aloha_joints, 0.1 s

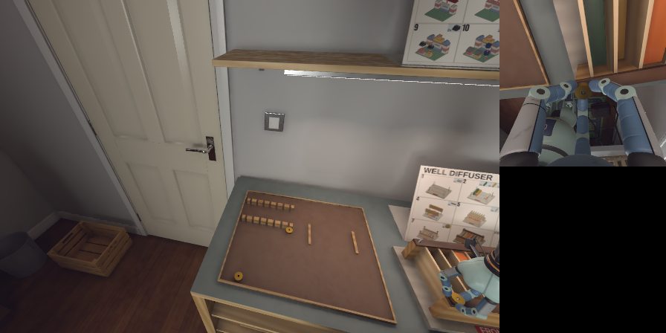R joints 33 23 110 4 44 90, 377 -249 989, -2 1 -100, -59 -80 1, 22, tips 0 -18 147, 17 10 146, -16 9 146. Torso joints 307. Base. Camera 55 230 1573, 78 18 -60, 22 -98 0
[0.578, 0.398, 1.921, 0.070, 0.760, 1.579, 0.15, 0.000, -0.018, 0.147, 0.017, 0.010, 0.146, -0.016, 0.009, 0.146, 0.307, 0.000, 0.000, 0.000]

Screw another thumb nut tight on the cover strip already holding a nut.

[0.580, 0.397, 1.923, 0.072, 0.755, 2.047, 0.05, 0.000, -0.008, 0.143, 0.006, 0.004, 0.141, -0.006, 0.003, 0.141, 0.307, 0.000, 0.000, 0.000]
